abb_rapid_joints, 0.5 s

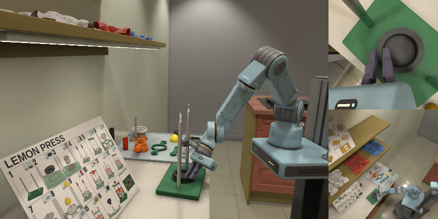R joints -49 51 -29 114 134 37 35, 579 289 45, 57 37 -74, 56 -83 1, 11. Torso joints 596. Base. Camera 733 1178 495, -6 -97 -22, -100 6 1
MoveAbsJ [-49.2,50.5,-28.9,114.3,133.8,36.9,35.0], vmax, fine, tool0;
g_MoveTo 11.1;
Set_torso [595.7];
Set_base [0.0,0.0,0.0];

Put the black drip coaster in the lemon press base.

MoveAbsJ [-49.4,52.8,-29.5,113.9,135.1,39.2,33.5], vmax, fine, tool0;
g_MoveTo 7.6;
